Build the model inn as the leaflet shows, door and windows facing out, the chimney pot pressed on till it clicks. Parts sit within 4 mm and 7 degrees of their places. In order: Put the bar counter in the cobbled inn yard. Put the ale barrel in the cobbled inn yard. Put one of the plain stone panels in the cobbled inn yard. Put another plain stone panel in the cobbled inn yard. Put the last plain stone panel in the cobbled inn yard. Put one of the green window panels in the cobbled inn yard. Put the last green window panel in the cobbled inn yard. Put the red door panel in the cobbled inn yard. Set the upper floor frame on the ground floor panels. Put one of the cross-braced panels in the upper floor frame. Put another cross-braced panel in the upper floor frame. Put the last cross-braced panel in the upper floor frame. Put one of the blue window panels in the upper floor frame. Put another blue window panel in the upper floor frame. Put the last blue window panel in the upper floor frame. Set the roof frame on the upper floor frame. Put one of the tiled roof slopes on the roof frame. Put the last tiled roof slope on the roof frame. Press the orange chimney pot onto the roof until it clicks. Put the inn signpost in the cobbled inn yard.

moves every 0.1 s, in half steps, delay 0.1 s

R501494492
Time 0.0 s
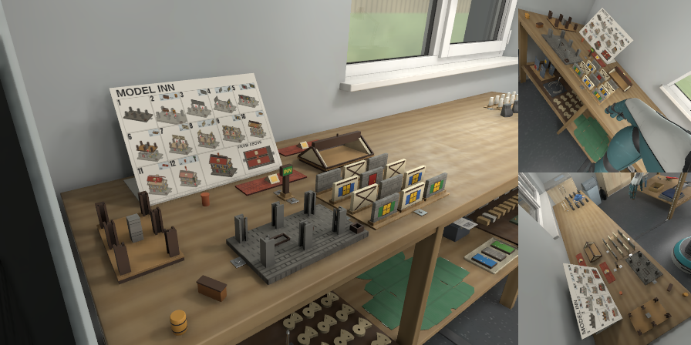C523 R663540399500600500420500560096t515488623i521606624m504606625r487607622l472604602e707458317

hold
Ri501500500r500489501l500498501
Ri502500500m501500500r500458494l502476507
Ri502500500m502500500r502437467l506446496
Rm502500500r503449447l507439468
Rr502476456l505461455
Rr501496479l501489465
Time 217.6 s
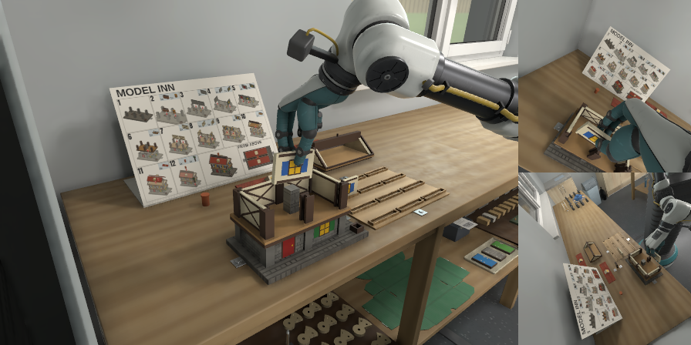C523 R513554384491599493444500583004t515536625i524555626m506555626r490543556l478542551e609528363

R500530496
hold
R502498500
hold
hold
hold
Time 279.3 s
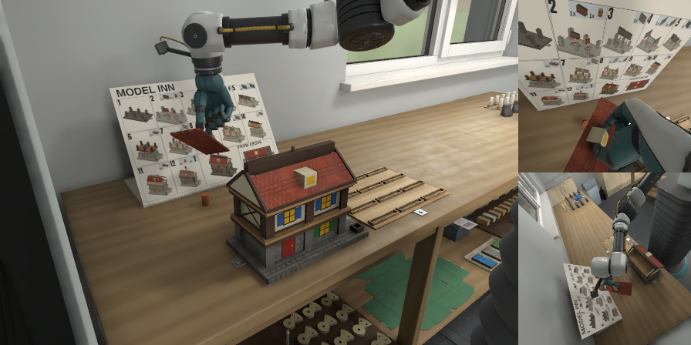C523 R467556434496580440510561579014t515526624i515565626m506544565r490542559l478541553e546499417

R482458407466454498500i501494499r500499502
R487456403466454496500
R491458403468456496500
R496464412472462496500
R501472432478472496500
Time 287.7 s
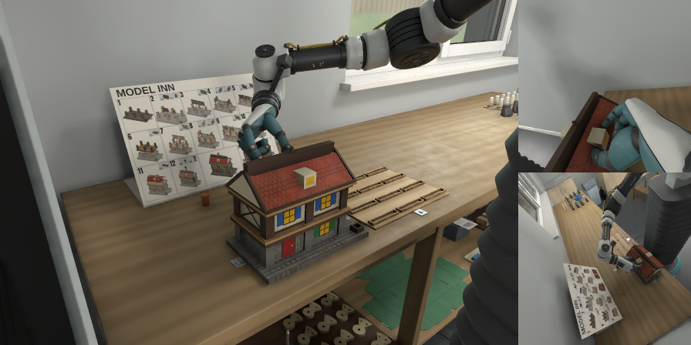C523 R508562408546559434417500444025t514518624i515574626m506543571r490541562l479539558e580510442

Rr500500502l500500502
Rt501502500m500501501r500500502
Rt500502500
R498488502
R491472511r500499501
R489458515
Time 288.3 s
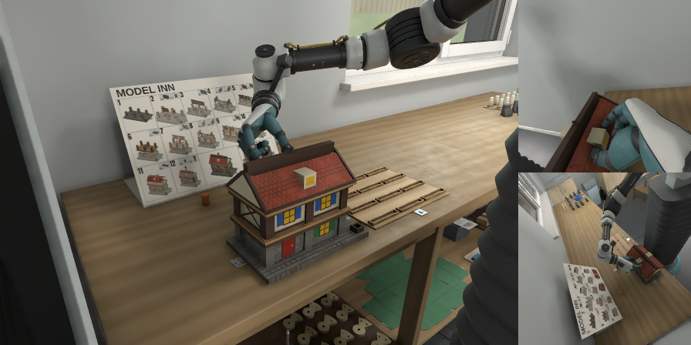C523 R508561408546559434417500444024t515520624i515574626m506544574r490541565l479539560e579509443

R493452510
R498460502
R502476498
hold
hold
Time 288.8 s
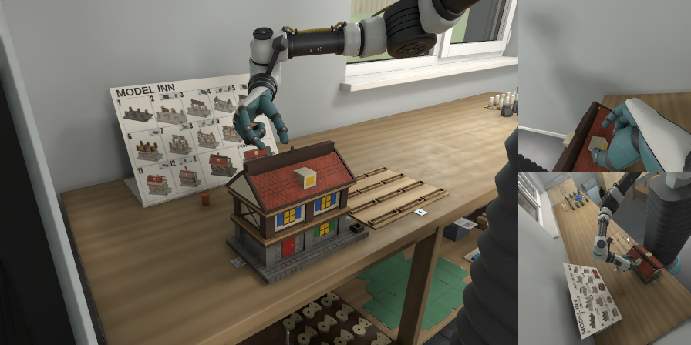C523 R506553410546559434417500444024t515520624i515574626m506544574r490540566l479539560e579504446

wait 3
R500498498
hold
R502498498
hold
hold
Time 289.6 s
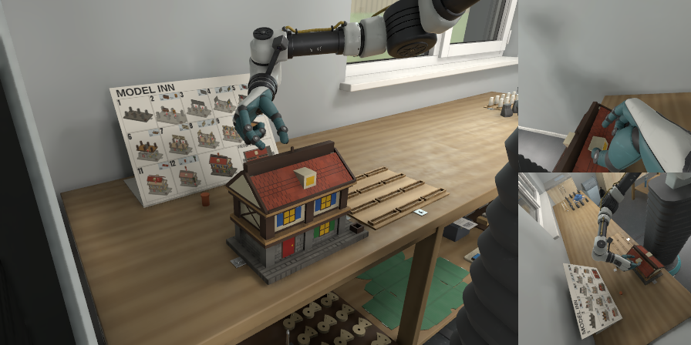C523 R506553411546559434417500444024t515520624i515574626m506544574r490540566l479539560e579504445

hold
Rt500499500i500501500m500500501
Rt500493501i501509501m499501512
Rt500481501i502519501m498509532
Rt500473499i506526499m498537546
Rt500475498i506521498m500557538
Ri506513497m502548518
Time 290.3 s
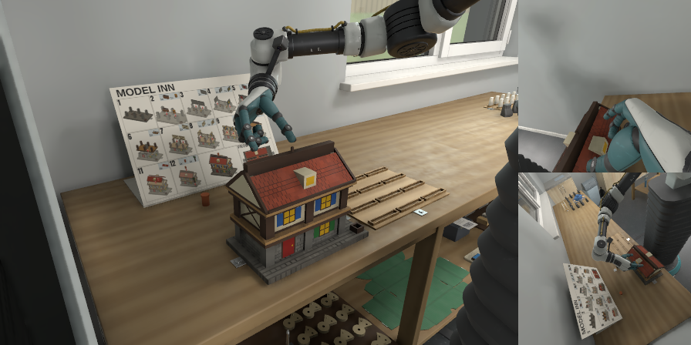C523 R506553411546559434417500444079t515495624i520601626m504576622r490540566l479539560e579504445

Rm502530503
Rm501512499
hold
R500498500500502502500t500508502i501498500m500495500
R492502505506504504500t500517501i501491500m500488500
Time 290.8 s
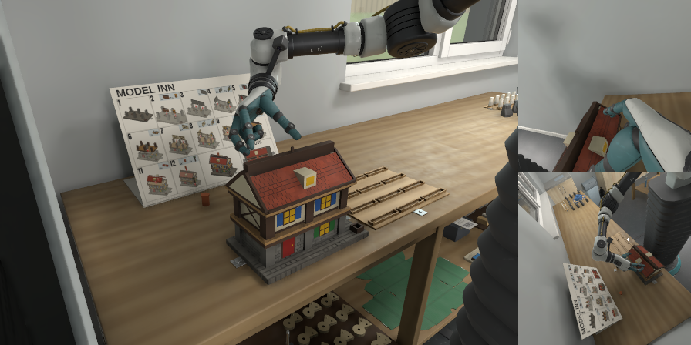C523 R506553411545560433417500444094t515492624i524599627m506602625r490540566l479539560e579504445

R479508513514508507500t500516501m500488500
R462516523525516512500t500511500m500488500
R450524533535522516500t500512500i500493499m500488500
R443528540541524519500t500513500i500490500m500488500
R441530540543524519500t500512500i500489500m500488500
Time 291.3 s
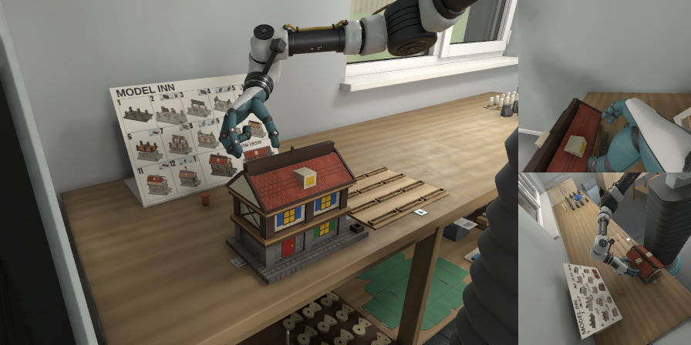C523 R496559418530577443410502456058t515512625i524587626m506584625r490540566l479539560e580504446

R439532538543524517500t500510500i500489500m500488500
R437532538545526517500t500507500i500489500m500490500
R435532538545526515500t500502500i500494500m500495500
R437532538545526515500t500502500i500494500m500497500
R437536538545526513500t500503499i500497499m500498499
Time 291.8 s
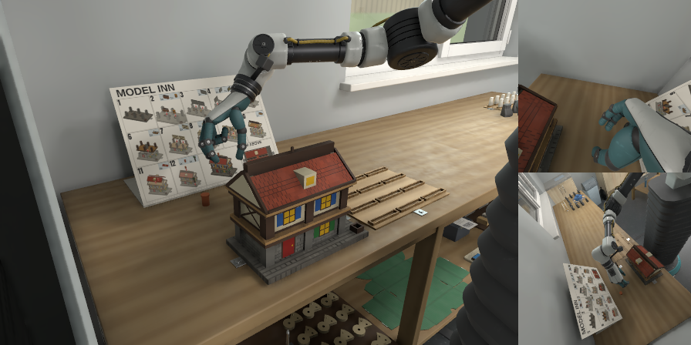C523 R478569430507596475402502479035t515522625i524572626m506571625r490540566l479539560e578512439

R437544536545526511500t500502500i500497500m500499500
R446562528539522509500
R458578521532516506500t500499500
R477574510520508503500
R492556501
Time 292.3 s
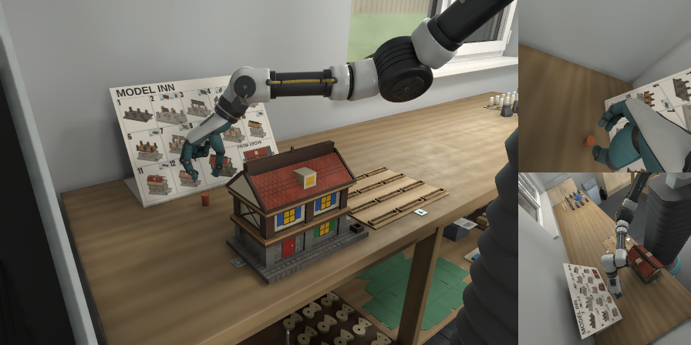C523 R467584437500600498400500492032t515523624i524570626m506571625r490540566l479539560e568524421

R500532498504502500500
hold
hold
hold
hold
R502514496
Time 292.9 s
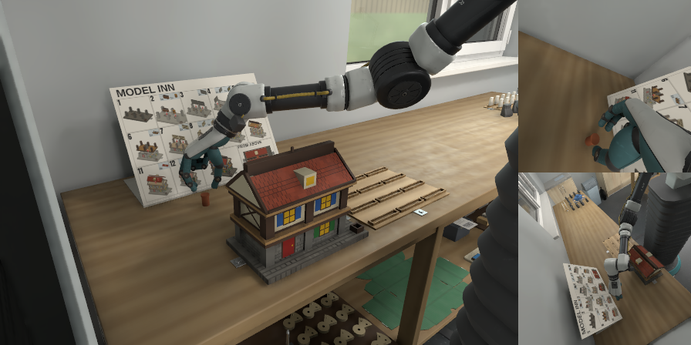C523 R467589437500600500400500493032t515523624i524570626m506571625r490540566l479539560e567525418

R504530496
R504538496
R502534498
R502520498
R502506496
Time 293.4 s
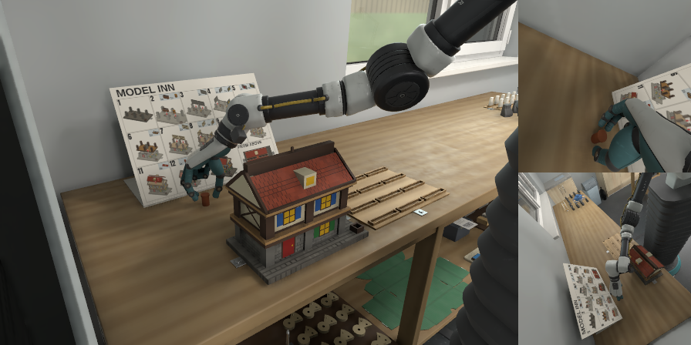C523 R467597437500600500400500493032t515523624i524570626m506571625r490540566l479539560e563525414

hold
hold
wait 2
R504494500
hold
hold
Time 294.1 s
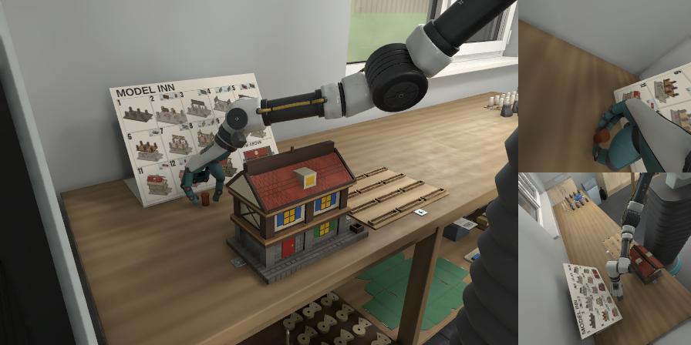C523 R467597437500600500400500493032t515523624i524570626m506571625r490540566l479539560e564525415

hold
Rt500504500i500494500m500495500
hold
Rt500504500i500493499m500495500
Rt500504500i500493499m500495500
Ri500494500m500495500
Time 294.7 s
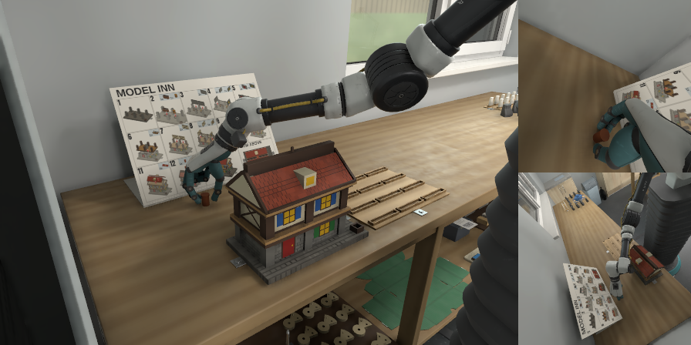C523 R467597437500600500400500493019t515528624i524561625m506564625r490540566l479539560e564525415

Rt500504500m500495500
Rt500504500i500495500m500495500
Rt500504500i500494500m500495500
Rt500499500i500499500m500495500
Rt500501499i499498499m500499499
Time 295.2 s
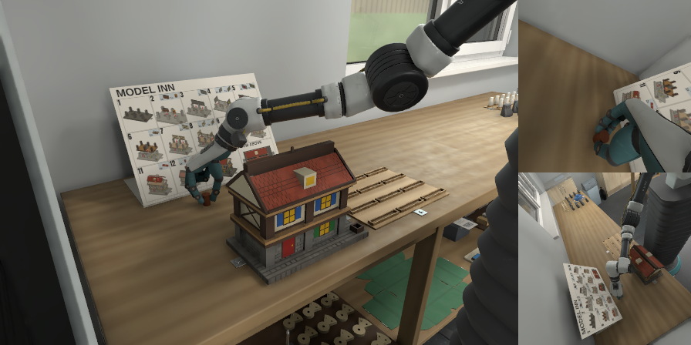C523 R467597437500600500400500493013t515529625i524557626m506557626r490540566l479539560e564525415

Rt500507498i499497498m500499498r500500499l500500499
Rt501510498i499496499m500499499r500500497l501500497
R502492498
R502474498m500497499r500500497
R504452496t501506498i499495498m500496498r500500497l500500498
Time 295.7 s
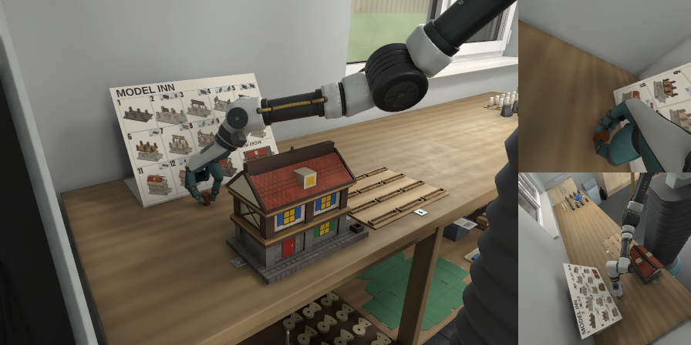C523 R467596437500600500400500493011t515532624i524557626m506558626r490540563l479539557e564525415

R513422491500502502500i499494498l500500498
R523404482500506502500t501507498r500500497l500500498
R540398469500512500500t501508498l500501498
R555406454500516498500m500497499r500501498l500501498
R566414444500520500500r500501498
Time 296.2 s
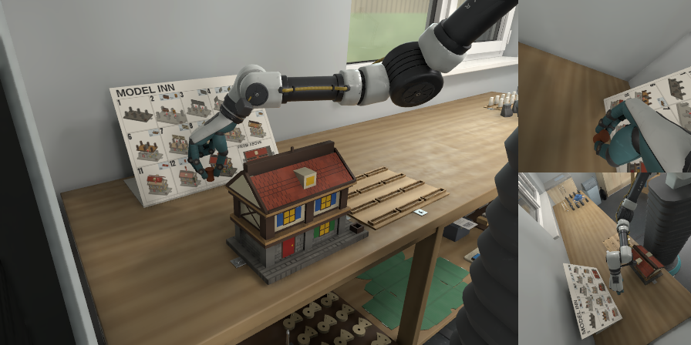C523 R476573431499600501400499502011t515531624i525556626m506558625r490540559l479540553e579525427

R570418441498522500500
R570422439498522500500r499501498l500501499
R570422439498522498500
R570426439500520498500
R570424439500522498500
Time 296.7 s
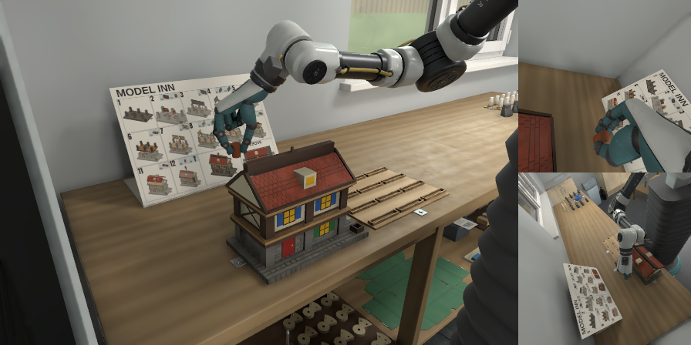C523 R493554416499600501402499520011t515531624i525556626m506558625r490541557l478541552e592519438

R570424441500522500500
R568424441500522500500
R568426439500522498500
R566434440498520498500
R558466446500518498500
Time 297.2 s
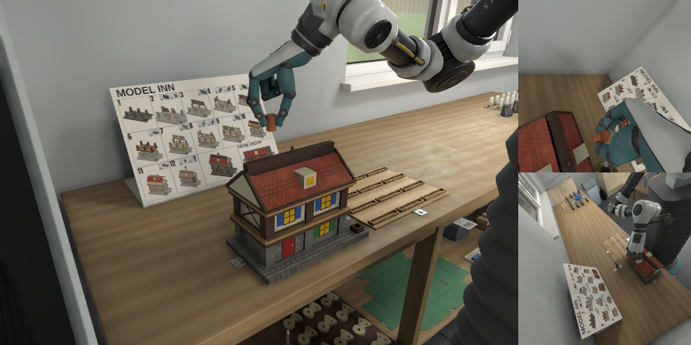C523 R510537403498600500407498538011t515531624i525556626m506558625r490541557l478541552e595525433

R545502455500514498500
R528532468500510496500
R513540483
R502530494
hold
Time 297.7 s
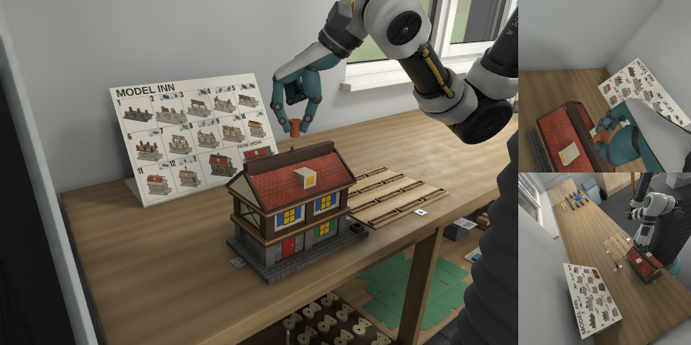C523 R516543398500600500410500543011t515531624i525556626m506558625r490541557l478541552e600540410

R498500498
hold
R500498496
hold
hold
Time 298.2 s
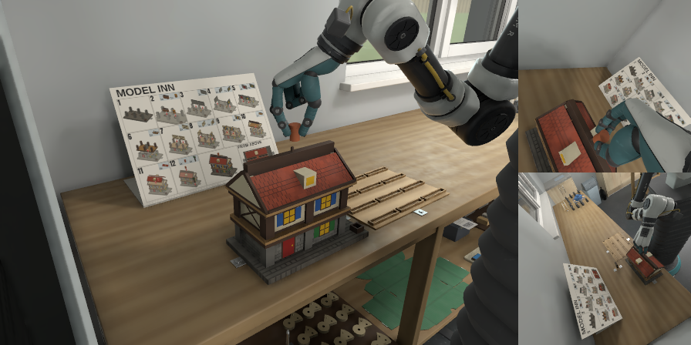C523 R516544398500600500410500543011t515531624i525556626m506558625r490541557l478541552e600540410

R496500496498500506500
R494504496495500510500
R496506498
R498506498
R500508496
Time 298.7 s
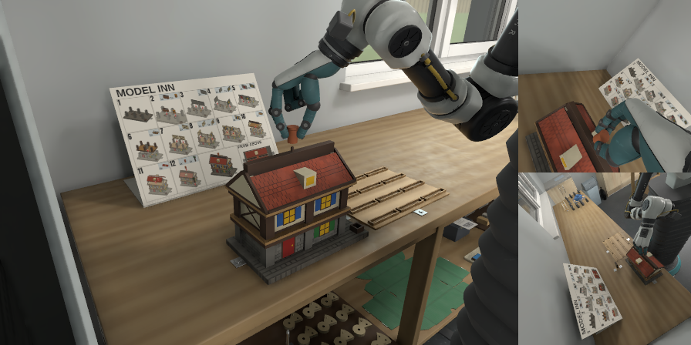C523 R515545398496600498410497543011t515531624i525556626m506558625r490541557l478541552e603539413

R500508494
R498508496
R498508498
R500508498
R500508496
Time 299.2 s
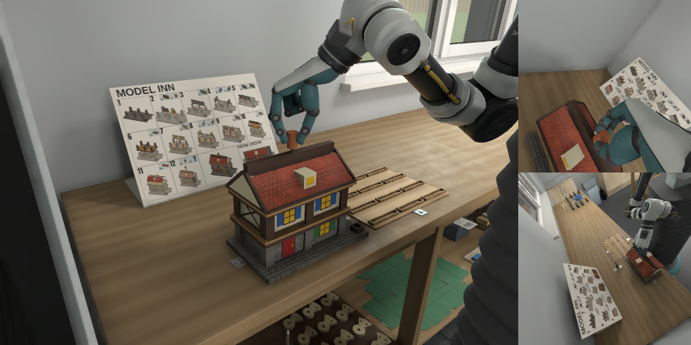C523 R515548398496600498410497543011t515531624i525556626m506558625r490541557l478541552e605540412

R500504496
hold
hold
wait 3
R496500496
R496500494t502508498i498495498r500501500l500500499
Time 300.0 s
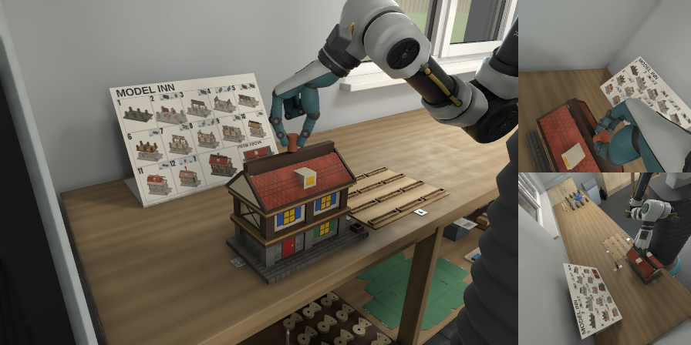C523 R515548398496600498410497543011t515531624i525556626m506558625r490541557l478541552e605540411

hold
hold
hold
Rt502511498i499494498m500496499
Rt503518494i498490496m499493497l501500501
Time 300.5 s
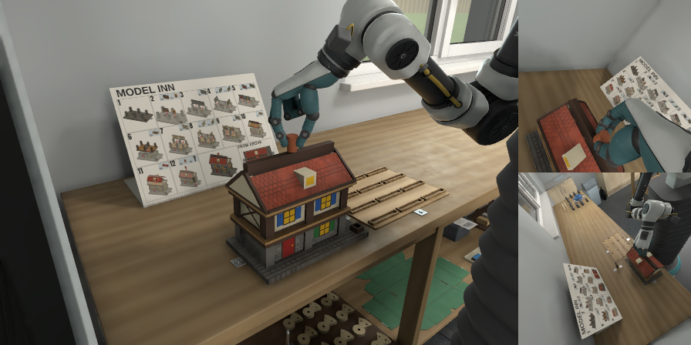C523 R515549398496600498410497543010t515532624i524556626m506557625r490542557l478541551e605541410

R498504496t504525491i497487495m499490495
R498510496t504525490i497486494
R498514498t504525490m500489495r500501499l500501499
R498520498
R498526498
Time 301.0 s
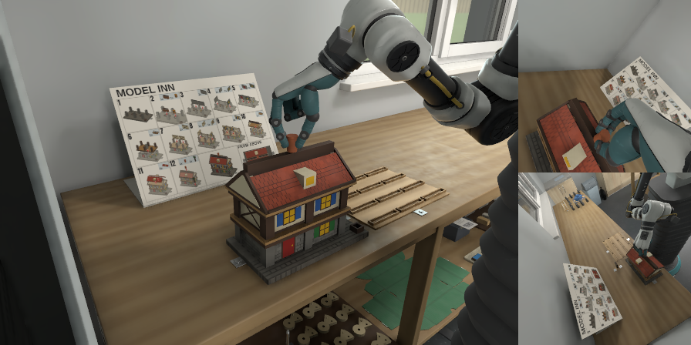C523 R515549398494600498410495543008t516533624i524555625m506556624r490543556l478542551e606540410

R498532496t502525491i497487495
hold
hold
R498516496
R498506496
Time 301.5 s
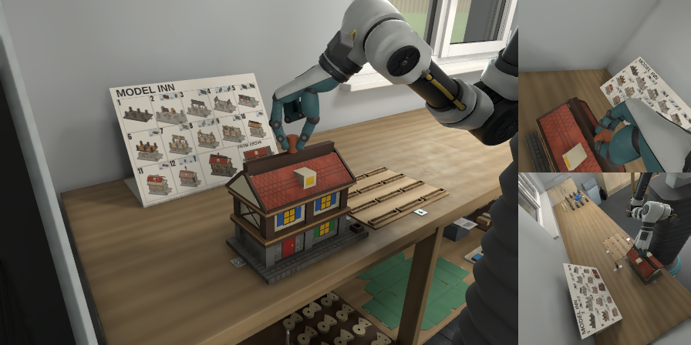C523 R515550398495600499410496543008t515532624i524555625m506556624r490543556l478542551e606541410

R498500496
R498494496
R498490496
R498488496
hold
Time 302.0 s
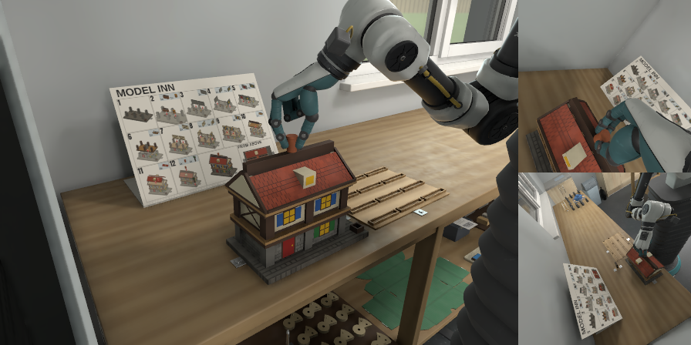C523 R514549398496600498410497543008t515533624i525555626m506557625r490543556l478542551e605540410

R500492496
R500494496
hold
hold
R498500496
R500504496
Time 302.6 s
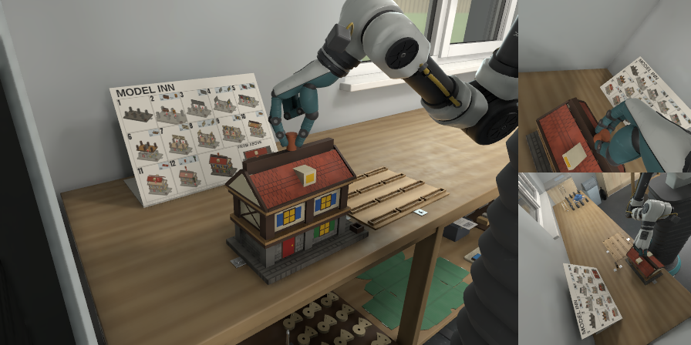C523 R514548398496600498410497543008t515533624i525555626m506557625r490543556l478542551e605541410

R500506496
R500506498t502521492i497488495m499490495r500500499
Rt503523491i496487495m499489494
Rt503525490
hold
